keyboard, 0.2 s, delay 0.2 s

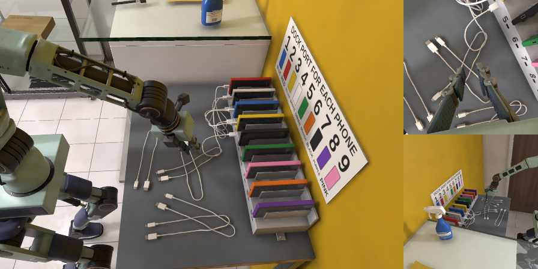R -5 702 485, 32 93 18, 94 -28 -20, 25. Base. Camera 802, 3 79 61, 100 -4 0

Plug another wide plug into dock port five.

> a12 f7 s7 k2 e11 j5
